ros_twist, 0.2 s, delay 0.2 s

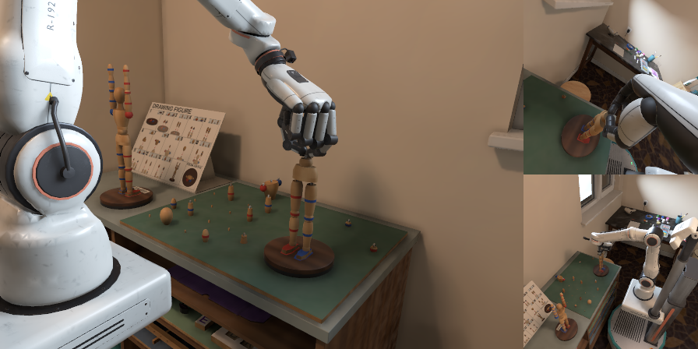R 508 -153 250, 4 -2 -100, -11 -99 2, 0, tips 24 55 155, 26 76 157, 9 63 91, -15 61 81, -31 58 74. Base. Camera -158 -517 435, 78 56 -29, 59 -81 4

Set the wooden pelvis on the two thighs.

twist: {linear: {x: -0.002, y: 0.001, z: -0.002}, angular: {x: 0.00, y: 0.00, z: 0.00}}
gripper: {position: 0.000}
thumb: {thumb_x: 0.001, thumb_y: 0.006, thumb_z: -0.003}
index: {index_x: 0.000, index_y: -0.013, index_z: -0.005}
middle: {middle_x: -0.002, middle_y: 0.002, middle_z: -0.010}
ring: {ring_x: 0.001, ring_y: 0.003, ring_z: -0.005}
little: {little_x: -0.003, little_y: 0.005, little_z: -0.004}
cmd_vel: {linear: {x: 0.000, y: 0.000}, angular: {z: 0.00}}
